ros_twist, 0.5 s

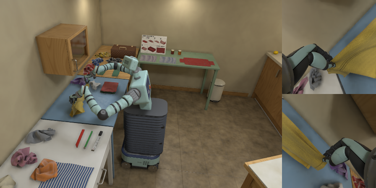R 644 -103 156, 18 0 -98, 98 1 18, 0, tips 13 27 104, 18 39 104, 4 38 106. L 637 278 157, 18 0 -98, -98 -1 -18, 0, tips 13 -29 105, 18 -42 105, 4 -41 106. Base. Camera -90 1699 1227, 7 -84 -54, -99 -11 5

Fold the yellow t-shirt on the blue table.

right_twist: {linear: {x: 0.041, y: 0.001, z: 0.026}, angular: {x: 0.01, y: -0.04, z: -0.01}}
right_gripper: {position: 0.000}
right_thumb: {thumb_x: 0.000, thumb_y: 0.000, thumb_z: 0.000}
right_index: {index_x: 0.000, index_y: 0.000, index_z: 0.000}
right_middle: {middle_x: 0.000, middle_y: 0.000, middle_z: 0.000}
left_twist: {linear: {x: 0.040, y: 0.000, z: 0.026}, angular: {x: 0.01, y: -0.04, z: 0.00}}
left_gripper: {position: 0.000}
left_thumb: {thumb_x: 0.000, thumb_y: 0.000, thumb_z: 0.000}
left_index: {index_x: 0.000, index_y: 0.000, index_z: 0.000}
left_middle: {middle_x: 0.000, middle_y: 0.000, middle_z: 0.000}
cmd_vel: {linear: {x: 0.000, y: 0.000}, angular: {z: 0.000}}
